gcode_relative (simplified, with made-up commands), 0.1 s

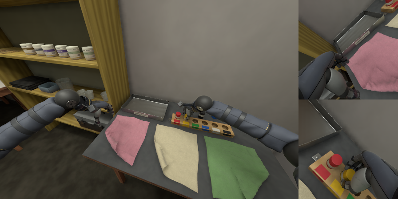R 631 -201 51, 0 0 -100, 100 2 0, 28, tips 15 24 124, 21 66 125, 3 69 126, -12 61 121, -27 63 109. L 511 283 123, 1 0 -100, -93 38 -1, 79, tips 15 1 125, 21 -94 126, 4 -94 125, -12 -95 122, -28 -95 107. Base. Camera 137 7 533, 81 6 -58, 8 -100 0

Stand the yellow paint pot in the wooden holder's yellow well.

T1 G91 G1 X0.0 Y0.0 Z0.4 A0.0 B0.0 C0.0 S33.1
T1 M100 (thumb) 0.0 -1.7 0.3
T1 M100 (index) 0.0 1.5 0.2
T1 M100 (middle) -0.3 1.5 0.3
T1 M100 (ring) 0.0 1.1 0.0
T1 M100 (little) 0.0 1.1 0.0
T2 G91 G1 X0.0 Y0.0 Z0.0 A0.0 B0.0 C0.0 S79.3
